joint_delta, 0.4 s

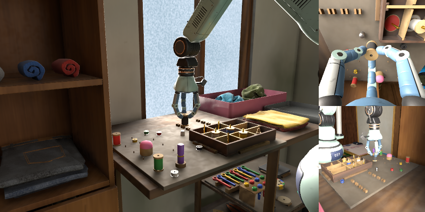R joints 11 29 102 3 40 -142, 481 -92 112, 2 0 -100, -63 77 -1, 23, tips 0 -20 146, 16 9 146, -17 10 146. Torso joints 278. Base. Camera 1 731 366, 57 -79 -23, -81 -59 -2

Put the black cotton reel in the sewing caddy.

R604419596516495389485t500510495i488492493m513492493 B500500500
